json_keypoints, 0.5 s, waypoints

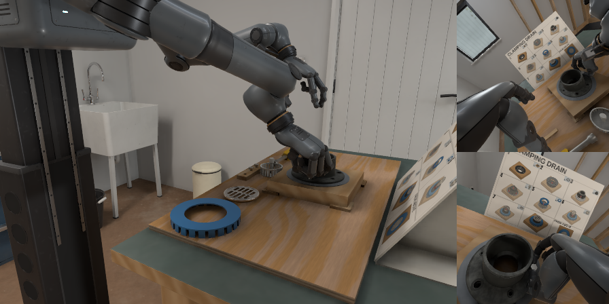R 567 189 59, 5 24 -97, 96 -29 -2, 1, tips 17 33 107, 25 57 109, 6 44 68, -13 42 60. L 484 417 209, 1 -1 -100, -99 17 -1, 96, tips 17 10 123, 28 -100 125, 6 -104 125, -13 -40 66. Base. Camera 690 -535 319, -41 87 -27, 91 42 0
{"right": {"points": [560.7, 159.5, 175.4, 556.8, 191.6, 59.4, 577.1, 185.5, 58.9], "thumb": [17.4, 32.6, 107.5], "index": [24.8, 56.7, 108.9], "middle": [5.6, 44.0, 68.0], "ring": [-13.4, 41.8, 60.3]}, "left": {"points": [482.9, 417.4, 328.5, 426.5, 426.5, 208.1, 540.8, 406.8, 209.0], "thumb": [16.8, 10.4, 122.7], "index": [28.5, -100.1, 125.4], "middle": [5.6, -104.1, 124.8], "ring": [-13.1, -40.1, 66.3]}, "base": [0.0, 0.0, 0.000]}

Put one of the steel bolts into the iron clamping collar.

{"right": {"points": [561.2, 158.5, 171.0, 557.8, 190.7, 54.9, 577.8, 184.8, 54.6], "thumb": [19.0, 36.0, 106.3], "index": [24.8, 53.8, 107.7], "middle": [5.6, 44.0, 69.0], "ring": [-13.4, 41.7, 60.4]}, "left": {"points": [483.1, 417.1, 328.6, 426.8, 426.5, 208.1, 540.9, 406.0, 209.0], "thumb": [16.5, 10.3, 122.6], "index": [28.8, -104.2, 123.5], "middle": [5.6, -104.3, 124.8], "ring": [-13.4, -40.4, 65.2]}, "base": [0.0, 0.0, 0.001]}
